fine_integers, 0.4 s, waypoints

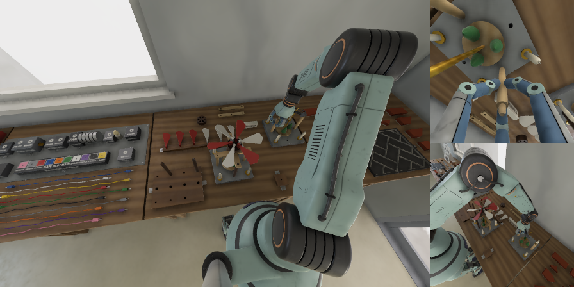R 500 -222 109, 1 2 -100, -42 91 1, 9, tips 0 -12 145, 11 6 144, -11 6 145. Base. Camera 34 200 754, 51 -7 -86, -15 -99 0
49971,-22188,10878,-6795,30531,251,876,0,-1193,14473,1056,595,14441,-1139,645,14501,0,0,0

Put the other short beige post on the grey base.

49917,-22100,8885,-6797,30558,280,2448,0,1392,12786,-1944,-1091,11903,1981,-1411,11624,-1,-1,0
